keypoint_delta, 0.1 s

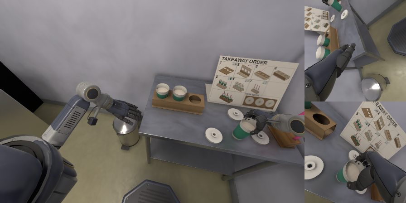R 478 530 291, 0 100 0, 19 0 98, 69, tips 14 8 125, 21 92 126, 4 92 125, -13 88 122, -27 87 110. L -166 546 340, -19 97 15, -98 -19 -5, 29, tips 56 -104 74, 27 -143 97, 5 -153 101, -18 -145 97, -40 -123 85. Base. Camera 648, 0 77 64, 100 0 0

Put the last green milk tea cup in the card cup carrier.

R500495500502500516496500486t501516499i499491501m500494500r500500500l499502499 L500500500496499500505501500t500500500i500500501m500501500r500501499 B500500500
